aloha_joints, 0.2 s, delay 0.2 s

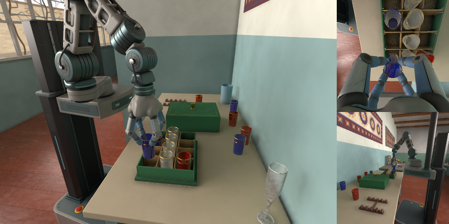R joints 67 -58 16 127 0 36 23, 428 -200 153, 0 0 -100, 85 -53 0, 41, tips 0 -31 156, 30 0 157, 0 29 156, -30 0 157. Torso joints 565. Base. Camera 708 -690 481, -35 85 -39, 93 37 -2
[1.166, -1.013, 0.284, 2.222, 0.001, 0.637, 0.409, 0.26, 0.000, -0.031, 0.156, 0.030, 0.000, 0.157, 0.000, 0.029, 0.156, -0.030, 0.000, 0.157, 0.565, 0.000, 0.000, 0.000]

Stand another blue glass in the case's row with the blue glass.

[1.162, -1.008, 0.327, 2.225, 0.001, 0.592, 0.408, 0.16, 0.000, -0.023, 0.154, 0.016, -0.002, 0.152, 0.000, 0.017, 0.152, -0.016, -0.002, 0.152, 0.565, 0.000, 0.000, 0.000]
